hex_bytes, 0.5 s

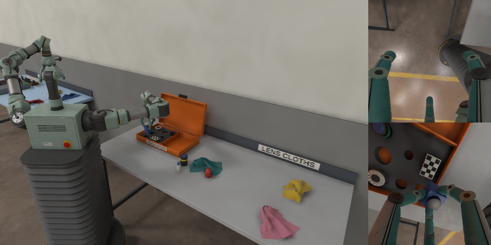R -259 828 1651, 0 100 0, -69 0 -73, 33, tips 0 -17 145, 26 13 146, -24 13 146. L -932 472 1711, 0 100 0, 100 0 -1, 142, tips 0 82 147, 71 -41 147, -71 -41 147. Base. Camera 966, 0 43 90, 100 -1 0

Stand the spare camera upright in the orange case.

64B74993F7F280D719DE18008008008008008008108088008007F97FD800800800000800800800800800800800800800800800800
